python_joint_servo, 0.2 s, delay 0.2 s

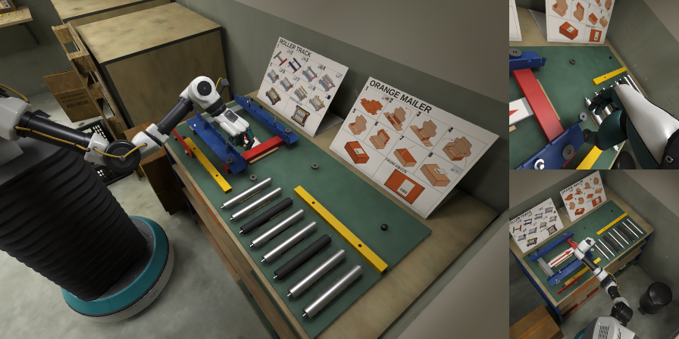R joints 34 37 76 -2 -96 64, 486 -592 148, 0 0 -100, 16 -99 0, 35, tips 15 22 124, 24 72 125, 6 72 125, -10 40 66, -21 39 59. Torso joints 332. Base. Camera -34 -1068 757, 53 43 -73, 58 -81 -6
arm.servo_j([0.595, 0.641, 1.334, -0.042, -1.677, 1.115])
arm.gripper.move(0.035)
arm.move_thumb(0.015, 0.022, 0.124)
arm.move_index(0.024, 0.072, 0.125)
arm.move_middle(0.006, 0.072, 0.125)
arm.move_ring(-0.010, 0.040, 0.066)
arm.move_little(-0.021, 0.039, 0.059)
torso.move(0.332)
base.move(0.000, 0.000, 0.000)

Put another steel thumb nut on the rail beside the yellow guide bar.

arm.servo_j([0.454, 0.837, 1.427, 0.309, -1.437, 0.827])
